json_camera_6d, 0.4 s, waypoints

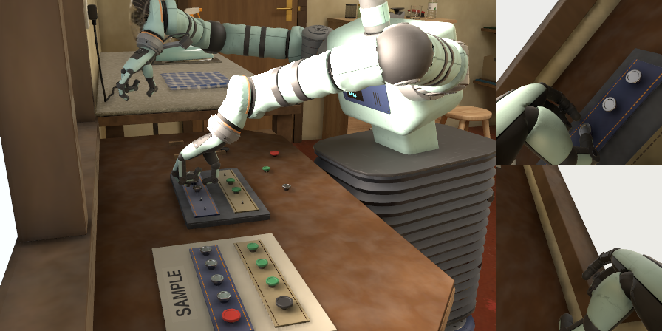R -252 -154 1139, 0 94 34, -65 25 -72, 34, tips 12 8 93, 13 71 94, 6 36 62. L -100 42 968, 0 94 34, 98 -6 17, 11, tips 14 -22 90, 15 -57 92, 6 -37 62. Base. Camera 406, 0 -94 -34
{"right": {"position": [-0.252, -0.154, 1.139], "rotation": [0.761, 0.222, -0.610, -0.649, 0.253, -0.718], "gripper": 0.034, "thumb": [0.012, 0.008, 0.093], "index": [0.013, 0.071, 0.094], "middle": [0.006, 0.036, 0.062]}, "left": {"position": [-0.100, 0.042, 0.968], "rotation": [-0.180, -0.330, 0.927, 0.984, -0.061, 0.170], "gripper": 0.011, "thumb": [0.014, -0.022, 0.090], "index": [0.015, -0.057, 0.092], "middle": [0.006, -0.037, 0.062]}, "base": [0.000, 0.000, 0.000]}

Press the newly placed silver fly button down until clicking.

{"right": {"position": [-0.252, -0.154, 1.139], "rotation": [0.761, 0.221, -0.610, -0.649, 0.254, -0.717], "gripper": 0.034, "thumb": [0.012, 0.007, 0.093], "index": [0.012, 0.072, 0.094], "middle": [0.006, 0.036, 0.063]}, "left": {"position": [-0.100, 0.042, 0.968], "rotation": [-0.180, -0.330, 0.927, 0.984, -0.061, 0.170], "gripper": 0.002, "thumb": [0.014, -0.027, 0.090], "index": [0.015, -0.048, 0.092], "middle": [0.006, -0.037, 0.063]}, "base": [0.000, 0.000, 0.000]}
